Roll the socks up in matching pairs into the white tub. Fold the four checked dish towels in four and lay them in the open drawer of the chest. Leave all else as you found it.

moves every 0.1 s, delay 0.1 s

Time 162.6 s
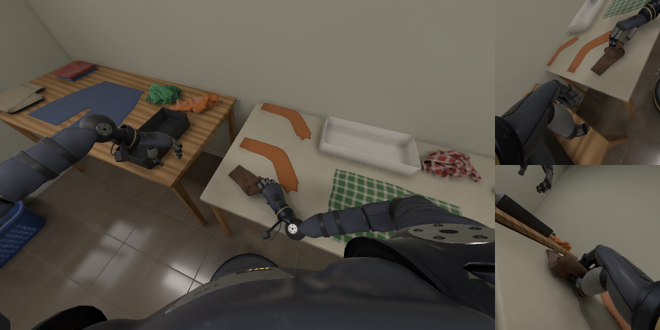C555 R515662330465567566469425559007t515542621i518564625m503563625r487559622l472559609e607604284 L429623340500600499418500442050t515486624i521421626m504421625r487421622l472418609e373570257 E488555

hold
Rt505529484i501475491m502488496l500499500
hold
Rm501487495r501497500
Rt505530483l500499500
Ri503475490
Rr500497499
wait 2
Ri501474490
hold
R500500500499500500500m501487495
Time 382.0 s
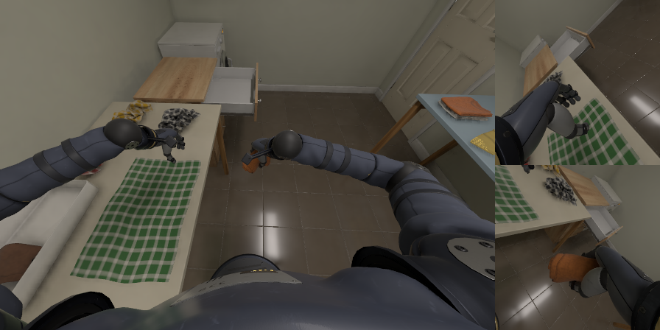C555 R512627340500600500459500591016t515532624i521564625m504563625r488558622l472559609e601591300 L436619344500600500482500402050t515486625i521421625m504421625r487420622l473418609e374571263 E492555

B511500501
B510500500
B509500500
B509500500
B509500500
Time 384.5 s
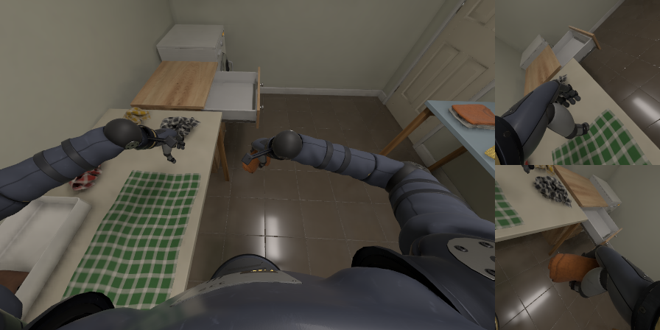C555 R512627340500600500459500591016t515532624i521564625m504563625r488558622l472559609e601591300 L436619344500600500482500402050t515486625i521421625m504421625r487420622l473418609e374571263 E492555

B508500500
B508500500
B507500500
B505500500
B504500500
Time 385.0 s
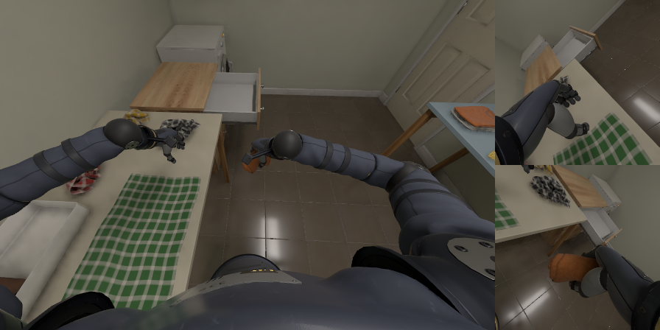C555 R512627340500600500459500591016t515532624i521564625m504563625r488558622l472559609e601591300 L436619344500600500482500402050t515486625i521421625m504421625r487420622l473418609e374571263 E492555

hold
hold
B501500500
B502500500
B504500500
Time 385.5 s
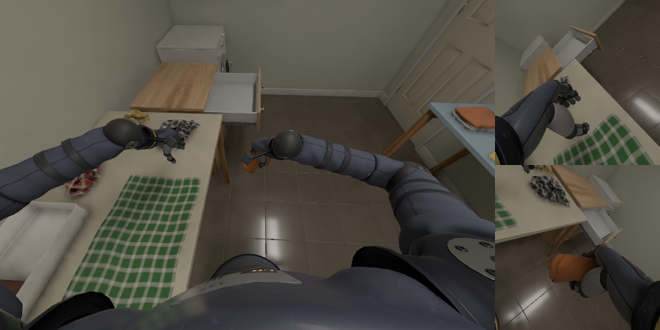C555 R512627340500600500459500591016t515532624i521564625m504563625r488558622l472559609e601591300 L436619344500600500482500402050t515486625i521421625m504421625r487420622l473418609e374571263 E492555

B505500500
B507500500
B508500501
B509500501
B509500500
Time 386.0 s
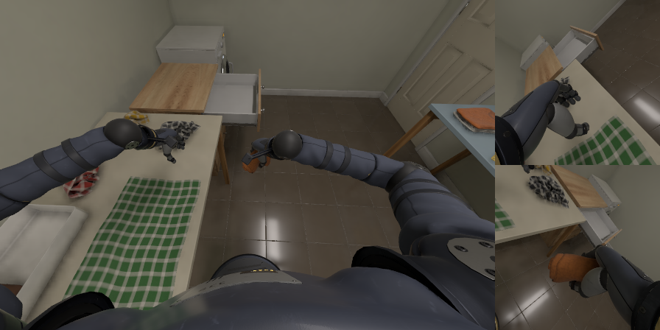C555 R512627340500600500459500591016t515532624i521564625m504563625r488558622l472559609e601591300 L436619344500600500482500402050t515486625i521421625m504421625r487420622l473418609e374571263 E492555

B510500500
B510500500
B510500500
B510500500
B510500500
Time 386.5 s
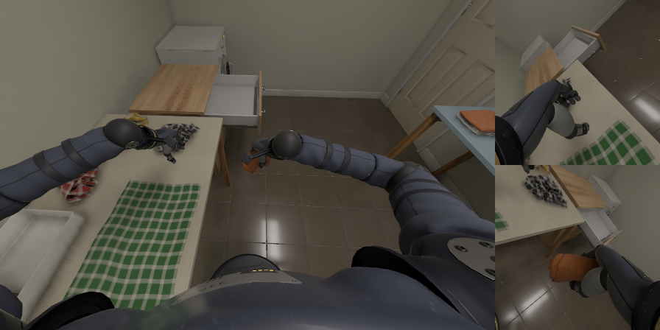C555 R512627340500600500459500591016t515532624i521564625m504563625r488558622l472559609e601591300 L436619344500600500482500402050t515486625i521421625m504421625r487420622l473418609e374571263 E492555

B509500500
B508500500
B507500500
B506500500
B505500500
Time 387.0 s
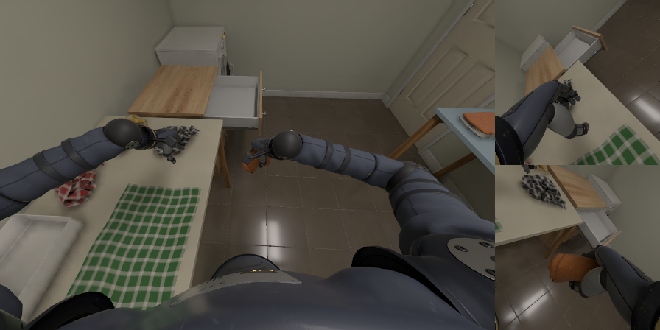C555 R512627340500600500459500591016t515532624i521564625m504563625r488558622l472559609e601591300 L436619344500600500482500402050t515486625i521421625m504421625r487420622l473418609e374571263 E492555

B504500500
hold
hold
B501500500
B503500500
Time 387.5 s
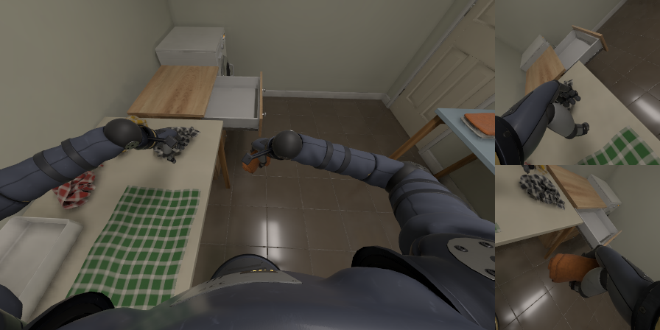C555 R512627340500600500459500591016t515532624i521564625m504563625r488558622l472559609e601591300 L436619344500600500482500402050t515486625i521421625m504421625r487420622l473418609e374571263 E492555

B504500500
B506500500
B507500500
B508500500
B509500500
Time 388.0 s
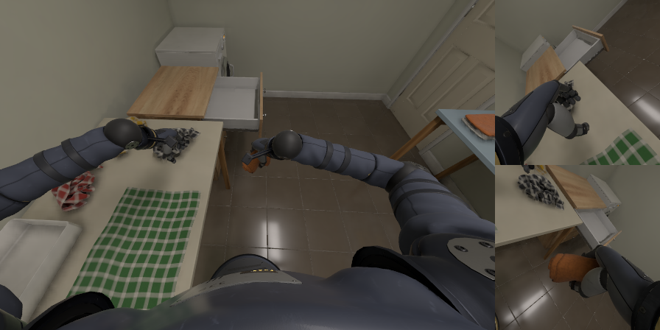C555 R512627340500600500459500591016t515532624i521564625m504563625r488558622l472559609e601591300 L436619344500600500482500402050t515486625i521421625m504421625r487420622l473418609e374571263 E492555

B510500500
B510500500
B510500500
B510500500
B510500500
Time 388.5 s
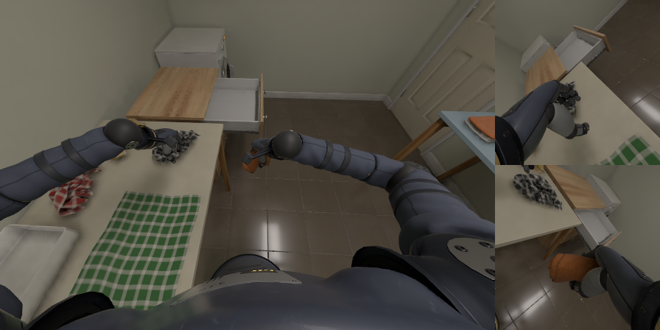C555 R512627340500600500459500591016t515532624i521564625m504563625r488558622l472559609e601591300 L436619344500600500482500402050t515486625i521421625m504421625r487420622l473418609e374571263 E492555

B510500500
B509500500
B508500500
B507500501
B506500501
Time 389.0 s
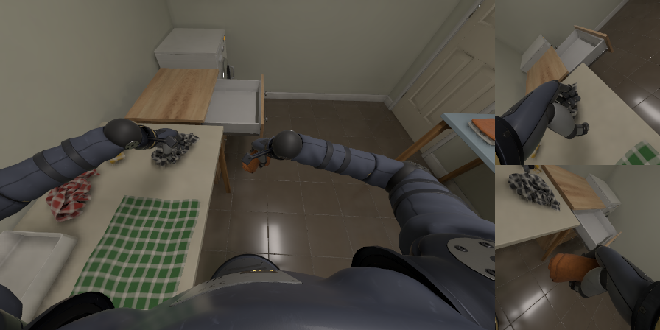C555 R512627340500600500459500591016t515532624i521564625m504563625r488558622l472559609e601591300 L436619344500600500482500402050t515486625i521421625m504421625r487420622l473418609e374571263 E492555

B504500500
B503500500
hold
hold
B502500500
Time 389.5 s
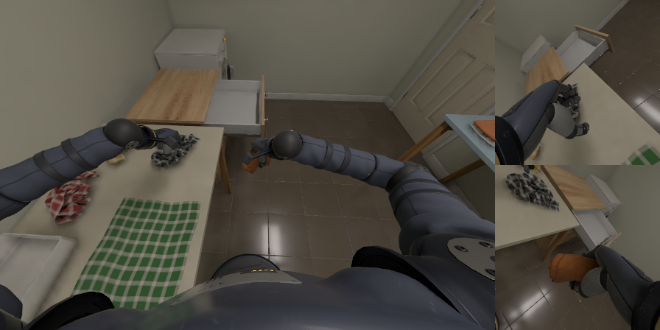C555 R512627340500600500459500591016t515532624i521564625m504563625r488558622l472559609e601591300 L436619344500600500482500402050t515486625i521421625m504421625r487420622l473418609e374571263 E492555

B504500500
B506500500
B507500500
B508500500
B509500500
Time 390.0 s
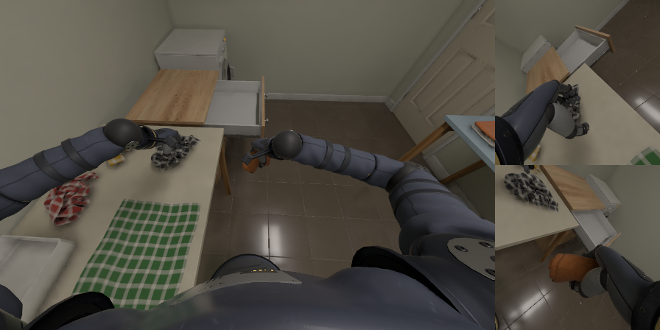C555 R512627340500600500459500591016t515532624i521564625m504563625r488558622l472559609e601591300 L436619344500600500482500402050t515486625i521421625m504421625r487420622l473418609e374571263 E492555

B510500500
B510500500
B510500500
B510500500
B509500500
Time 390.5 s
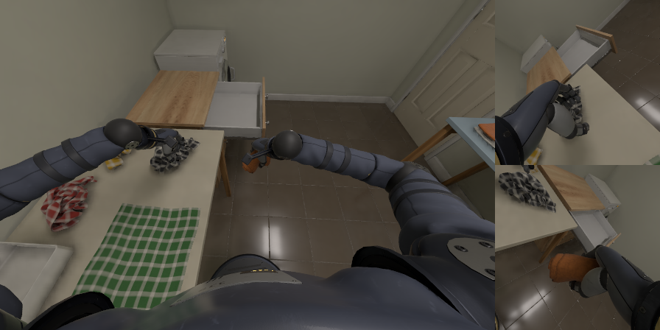C555 R512627340500600500459500591016t515532624i521564625m504563625r488558622l472559609e601591300 L436619344500600500482500402050t515486625i521421625m504421625r487420622l473418609e374571263 E492555

B507500500
B506500500
B505500500
hold
hold
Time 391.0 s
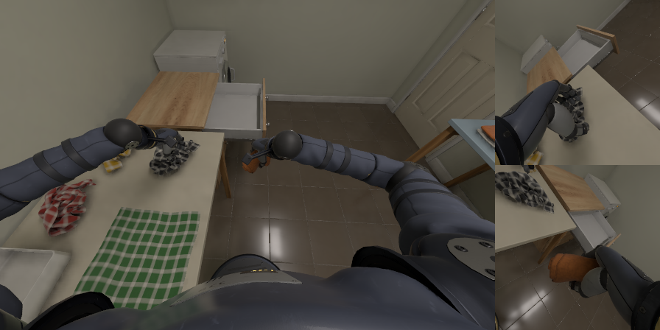C555 R512627340500600500459500591016t515532624i521564625m504563625r488558622l472559609e601591300 L436619344500600500482500402050t515486625i521421625m504421625r487420622l473418609e374571263 E492555

B501500501
B501500504
B501500507
B501500509
B502500511
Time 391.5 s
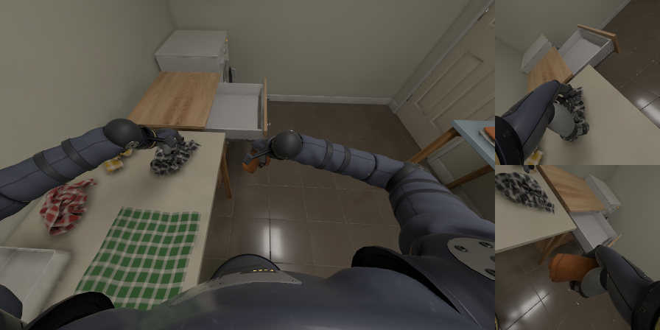C555 R512627340500600500459500591016t515532624i521564625m504563625r488558622l472559609e601591300 L436619344500600500482500402050t515486625i521421625m504421625r487420622l473418609e374571263 E492555

B502500513
B502500515
B503500515
B503500516
B503500517
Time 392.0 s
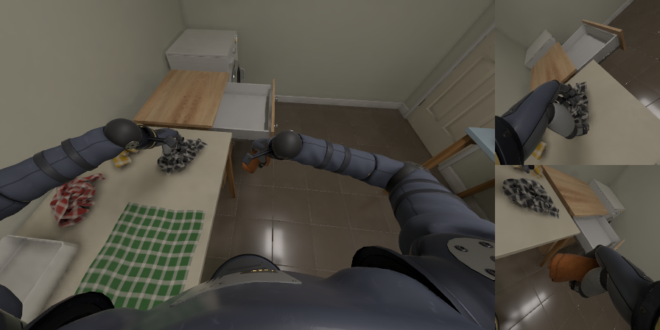C555 R512627340500600500459500591016t515532624i521564625m504563625r488558622l472559609e601591300 L436619344500600500482500402050t515486625i521421625m504421625r487420622l473418609e374571263 E492555

B502500517
B502500517
B503500516
B503500515
B502500513
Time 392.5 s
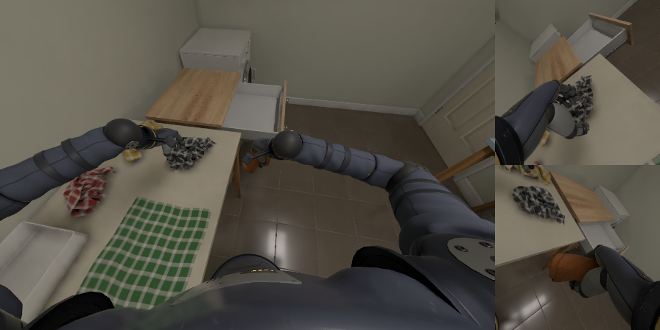C555 R512627340500600500459500591016t515532624i521564625m504563625r488558622l472559609e601591300 L436619344500600500482500402050t515486625i521421625m504421625r487420622l473418609e374571263 E492555

B502500511
B502500509
B501500507
hold
B500500501
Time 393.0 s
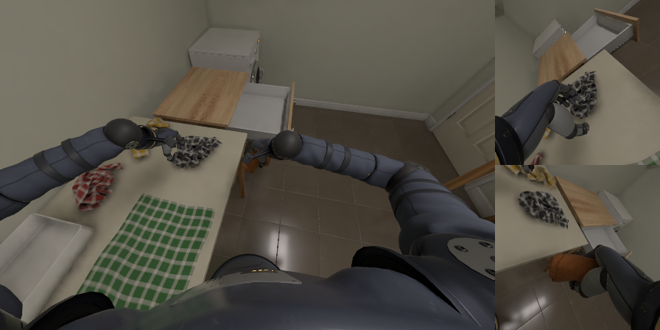C555 R512627340500600500459500591016t515532624i521564625m504563625r488558622l472559609e601591300 L436619344500600500482500402050t515486625i521421625m504421625r487420622l473418609e374571263 E492555

B500500502
B501500504
B501500506
B501500508
B502500510
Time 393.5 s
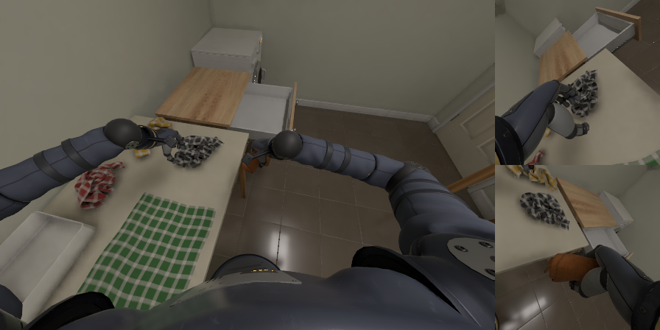C555 R512627340500600500459500591016t515532624i521564625m504563625r488558622l472559609e600591300 L436619344500600500482500402050t515486625i521421625m504421625r487420622l473418609e374571262 E492555

B502500513
B502500514
B502500515
B503500516
B503500517
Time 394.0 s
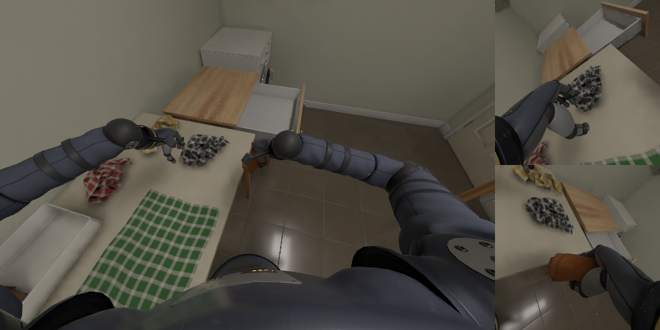C555 R512627340500600500459500591016t515532624i521564625m504563625r488558622l472559609e601591300 L436619344500600500482500402050t515486625i521421625m504421625r487420622l473418609e374571263 E492555

B503500517
B503500517
B503500516
B502500515
B502500514
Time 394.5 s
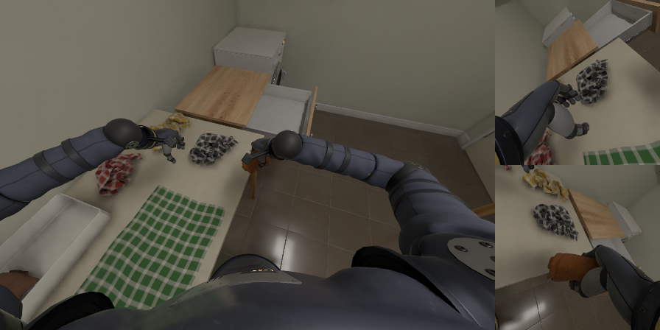C555 R512627340500600500459500591016t515532624i521564625m504563625r488558622l472559609e601591300 L437619344500600500482500402050t515486625i521421625m504421625r487420622l473418609e374571263 E492555

B502500512
B502500510
B501500508
B501500506
hold
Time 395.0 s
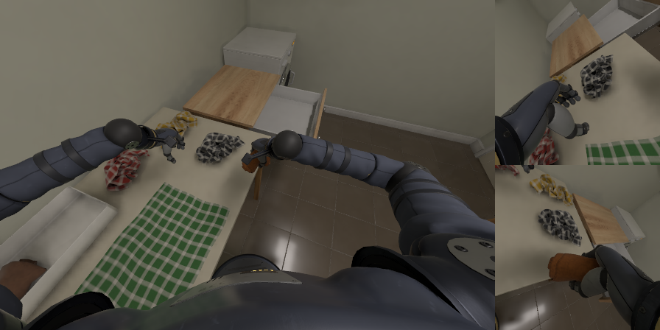C555 R512627340500600500459500591016t515532624i521564625m504563625r488558622l472559609e601591300 L436619344500600500482500402050t515486625i521421625m504421625r487420622l473418609e374571263 E492555

B500500501
B500500502
B501500504
B501500507
B501500510
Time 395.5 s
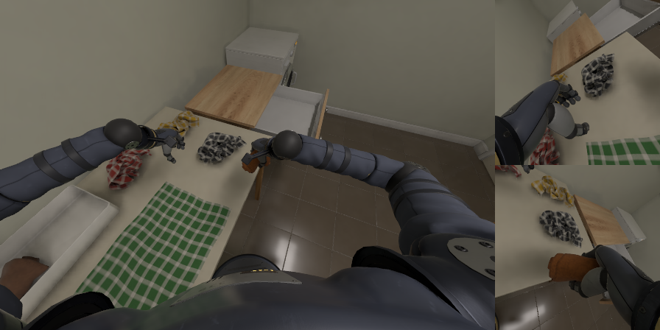C555 R512627340500600500459500591016t515532624i521564625m504563625r488558622l472559609e601591300 L436619344500600500482500402050t515486625i521421625m504421625r487420622l473418609e374571263 E492555

B502500512
B503500513
B502500514
B502500516
B503500517
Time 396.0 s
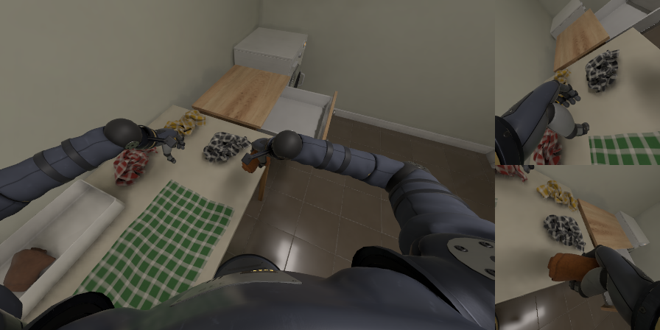C555 R512627340500600500459500591016t515532624i521564625m504563625r488558622l472559609e601591300 L436619344500600500482500402050t515486625i521421625m504421625r487420622l473418609e374571263 E492555

B503500517
B503500517
B503500516
B502500516
B502500515
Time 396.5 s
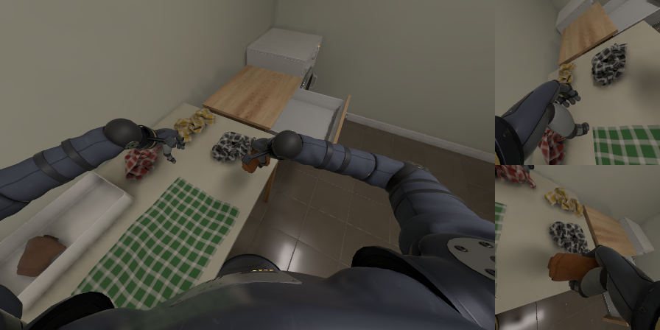C555 R512627340500600500459500591016t516532624i521564625m504563625r488558622l472559609e601591300 L437619344500600500482500402050t515486625i521421625m504421625r487420622l473418609e374571263 E492555

B502500513
B502500511
B502500509
B501500507
B501500505
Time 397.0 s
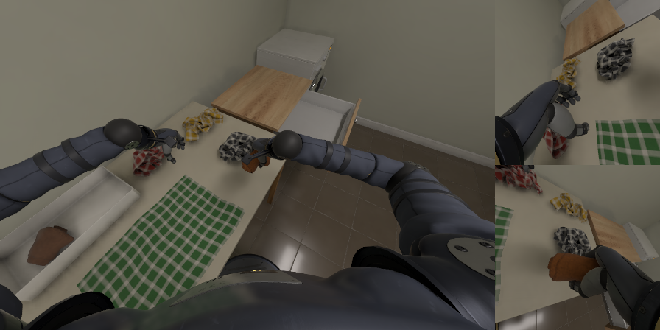C555 R512627340500600500459500591016t516532624i521564625m504563625r488558622l472559609e601591300 L437619344500600500482500402050t515486625i521421625m504421625r487420622l473418609e374571263 E492555

hold
B500500501
B500500502
B501500505
B501500508
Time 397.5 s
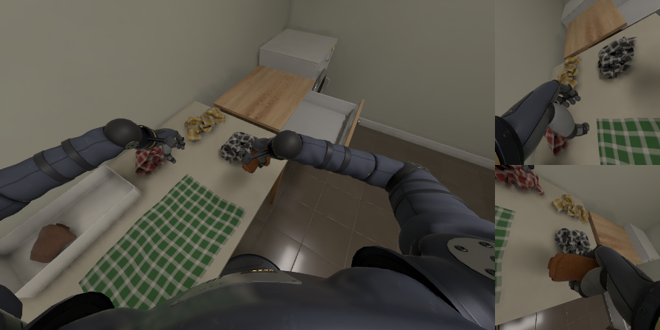C555 R512627340500600500459500591016t516532624i521564625m504563625r488558622l472559609e601591300 L436619344500600500482500402050t515486625i521421625m504421625r487420622l473418609e374571263 E492555

B502500510
B502500512
B502500514
B502500515
B503500516
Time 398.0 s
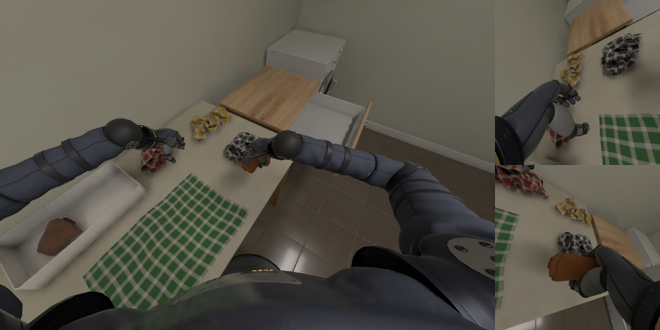C555 R512627340500600500459500591016t516532624i521564625m504563625r488558622l472559609e601591300 L436619344500600500482500402050t515486625i521421625m504421625r487420622l473418609e374571263 E492555

B503500517
B503500517
B503500517
B503500516
B502500516
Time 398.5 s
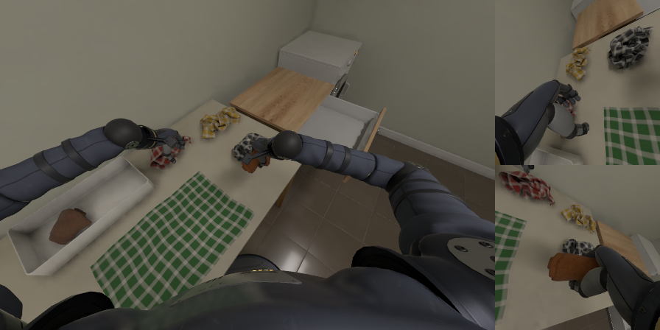C555 R512627340500600500459500591016t516532624i521564625m504563625r488558622l472559609e601591300 L437619344500600500482500402050t515486625i521421625m504421625r487420622l473418609e374571263 E492555

B502500514
B502500513
B502500511
B501500509
B501500506
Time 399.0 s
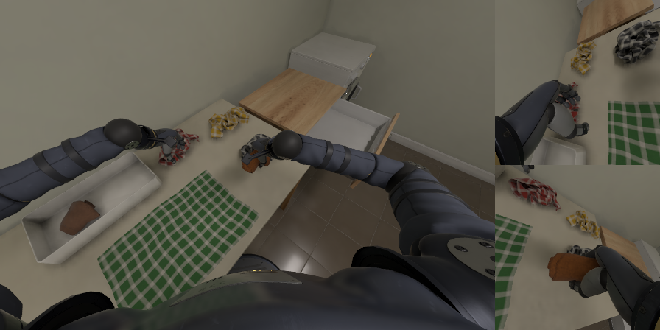C555 R512627340500600500459500591016t516532624i521564625m504563625r488558622l472559609e601591300 L437619344500600500482500402050t515486625i521421625m504421625r487420622l473418609e374571263 E492555

B501500503
hold
B500500502
B500500504
B501500506
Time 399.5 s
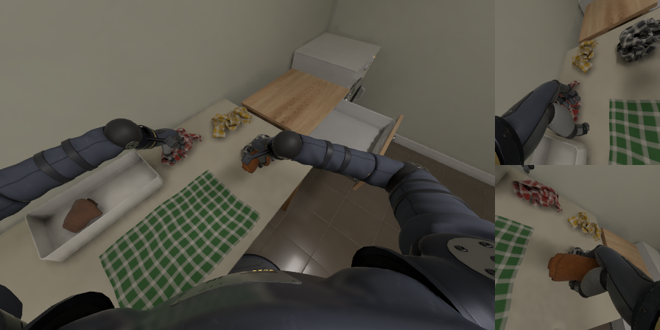C555 R512627340500600500459500591016t516532624i521564625m504563625r488558622l472559609e601591300 L436619344500600500482500402050t515486625i521421625m504421625r487420622l473418609e374571263 E492555

B502500509
B502500511
B502500513
B502500514
B502500516
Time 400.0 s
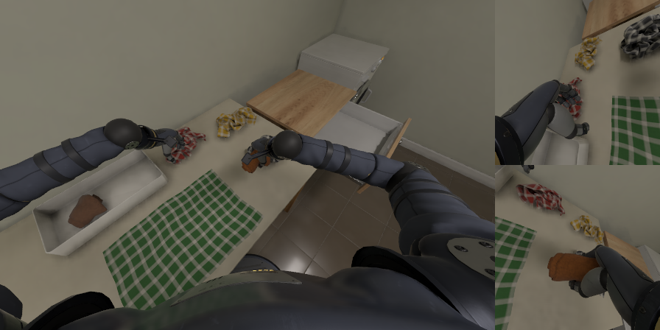C555 R512627340500600500459500591016t516532624i521564625m504563625r488558622l472559609e601591300 L436619344500600500482500402050t515486625i521421625m504421625r487420622l473418609e374571263 E492555

B503500517
B503500517
B503500517
B503500516
B503500516
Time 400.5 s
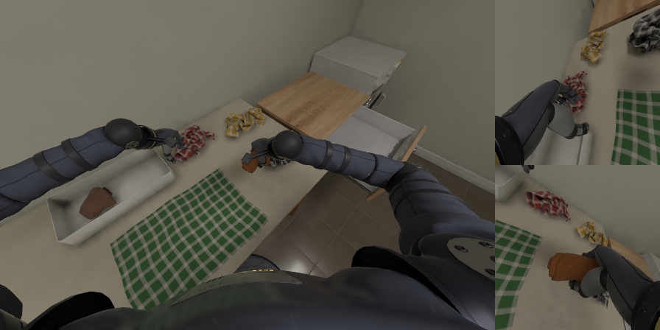C555 R512627340500600500459500591016t516532624i521564625m504563625r488558622l472559609e600591301 L437619344500600500482500402050t515486625i521421625m504421625r487420622l473418609e374571262 E492555

B502500514
B502500513
B502500511
B501500509
B501500507
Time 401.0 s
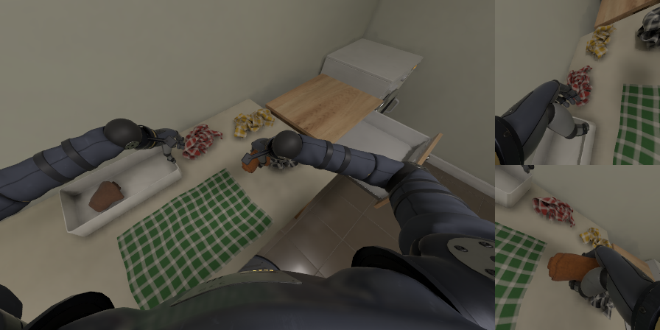C555 R512627340500600500459500591016t516532624i521564625m504563625r488558622l472559609e601591300 L436619344500600500482500402050t515486625i521421625m504421625r487420622l473418609e374571263 E492555

B501500504
hold
B500500501
B500500503
B501500506
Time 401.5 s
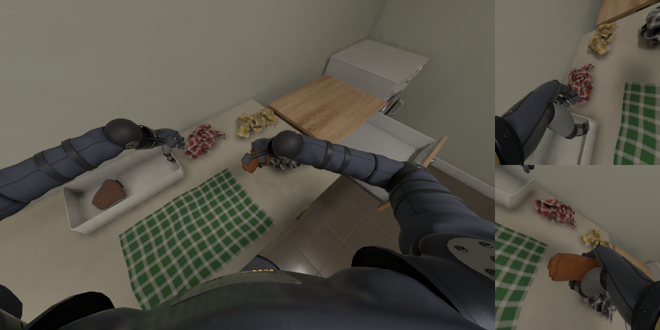C555 R512627340500600500459500591016t516532624i521564625m504563625r488558622l472559609e601591300 L436619344500600500482500402050t515486625i521421625m504421625r487420622l473418609e374571263 E492555

B501500509
B502500511
B502500513
B502500514
B502500515
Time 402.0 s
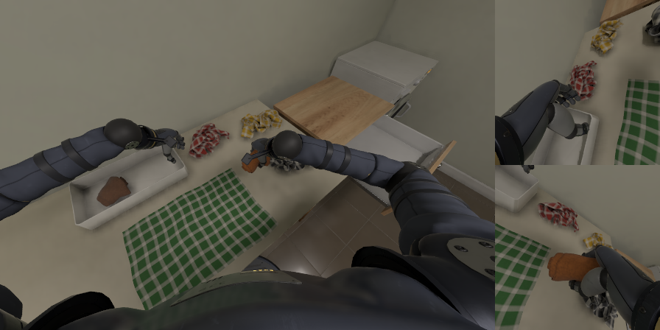C555 R512627340500600500459500591016t516532624i521564625m504563625r488558622l472559609e601591300 L436619344500600500482500402050t515486625i521421625m504421625r487420622l473418609e374571263 E492555

B503500516
B503500517
B503500517
B503500517
B503500516
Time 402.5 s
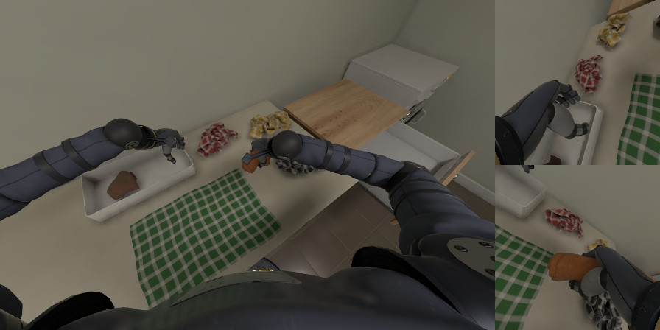C555 R512627340500600500459500591016t516532624i521564625m504563625r488558622l472559609e600591301 L437619344500600500482500402050t515486625i521421625m504421625r487420622l473418609e374571262 E492555

B502500515
B502500514
B502500512
B502500510
B501500508
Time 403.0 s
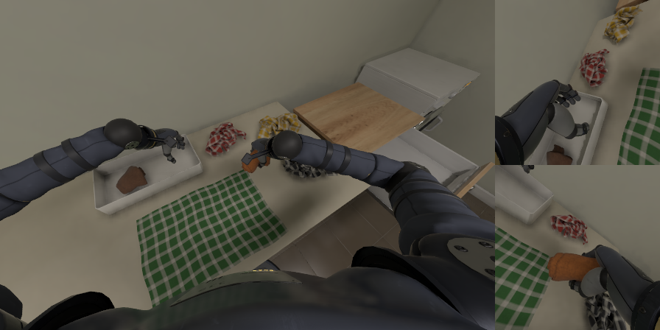C555 R512627340500600500459500591016t516532624i521564625m504563625r488558622l472559609e601591301 L437619344500600500482500402050t515486625i521421625m504421625r487420622l473418609e374571263 E492555

B501500506
hold
B500500501
B500500502
B501500504
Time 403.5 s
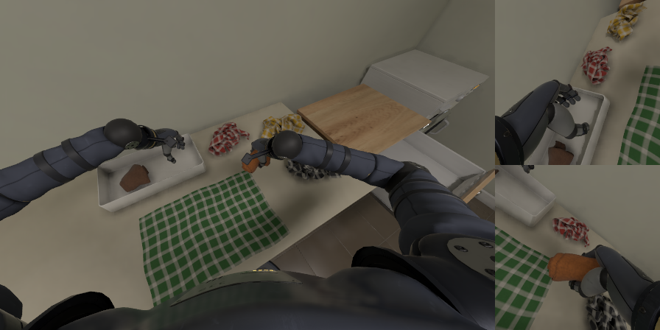C555 R512627340500600500459500591016t516532624i521564625m504563625r488558622l472559609e601591300 L436619344500600500482500402050t515486625i521421625m504421625r487420622l473418609e374571263 E492555

B501500507
B502500510
B502500512
B502500513
B502500514
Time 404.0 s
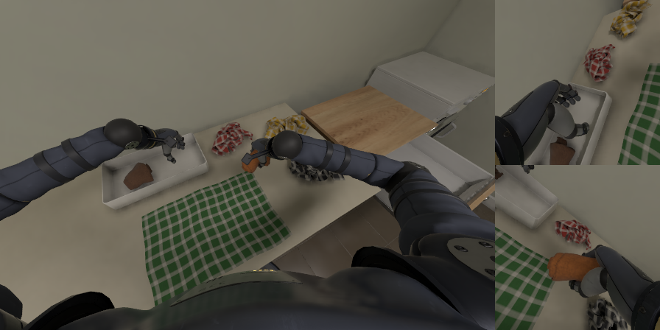C555 R512627340500600500459500591016t516532624i521564625m504563625r488558622l472559609e601591300 L436619344500600500482500402050t515486625i521421625m504421625r487420622l473418609e374571263 E492555

B503500516
B503500517
B503500517
L500500500 B502500517
B502500516
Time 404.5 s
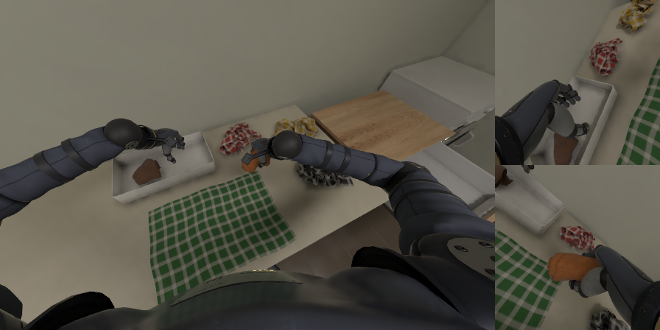C555 R512627340500600500459500591016t516532624i521564625m504563625r488558622l472559609e601591300 L437619344500600500482500402050t515486625i521421625m504421625r487420622l473418609e374571263 E492555

B503500516
B503500515
B502500514
B502500511
B502500510
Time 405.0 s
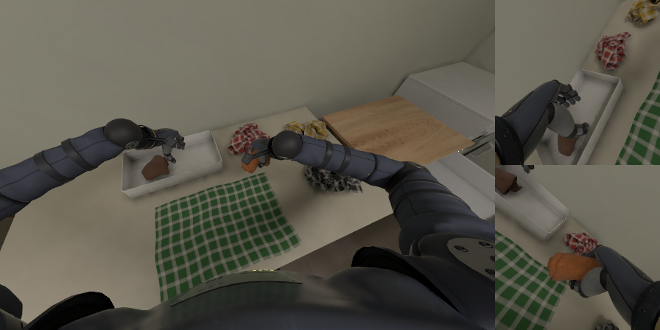C555 R512627340500600500459500591016t516532624i521564625m504563625r488558622l472559609e601591300 L437619344500600500482500402050t515486625i521421625m504421625r487420622l473418609e374571263 E492555

B501500508
B501500505
B500500502
B500500501
B500500502
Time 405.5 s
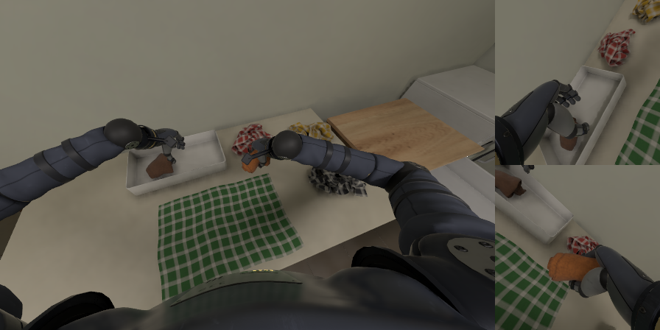C555 R512627340500600500459500591016t516533624i521564625m504563625r488558622l472559609e601591300 L437619344500600500482500402050t515486625i521421625m504421625r487420622l473418609e374571263 E492555

B501500505
B501500508
B502500510
B502500512
B502500514
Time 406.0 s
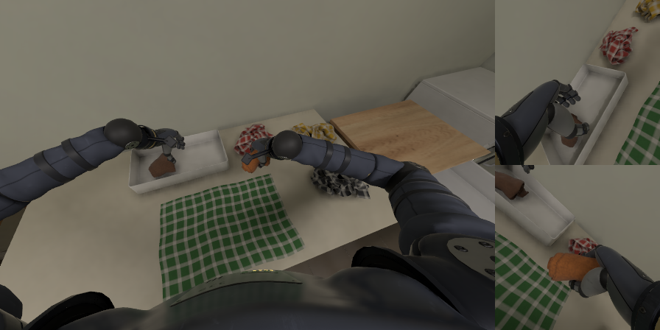C555 R512627340500600500459500591016t516533624i521564625m504563625r488558622l472559609e600591301 L437619344500600500482500402050t515486625i521421625m504421625r487420622l473418609e374571262 E492555

B502500515
B503500516
B503500516
B503500517
B503500517
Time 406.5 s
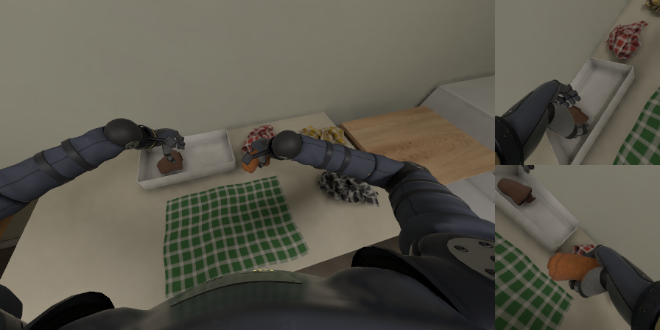C555 R512627340500600500459500591016t516533624i521564625m504563625r488558622l472559609e600591301 L437619344500600500482500402050t515486625i521421625m504421625r487420622l473418609e374571262 E492555

B503500516
B502500515
B502500514
B502500512
B502500510
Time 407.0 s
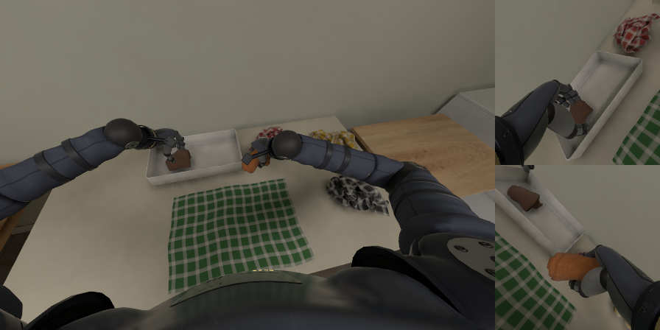C555 R512627340500600500459500591016t516533624i521564625m504563625r488558622l472559609e601591300 L437619344500600500482500402050t515486625i521421625m504421625r487420622l473418609e374571263 E492555

B501500508
B501500506
hold
B501500503
B501500508
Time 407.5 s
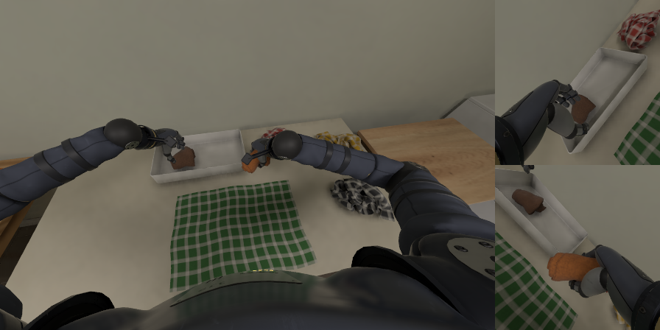C555 R512627340500600500459500591016t516533624i521564625m504563625r488558622l472559609e601591300 L437619344500600500482500402050t515486625i521421625m504421625r487420622l473418609e374571263 E492555

B502500515
B503500517
B502500511
hold
hold
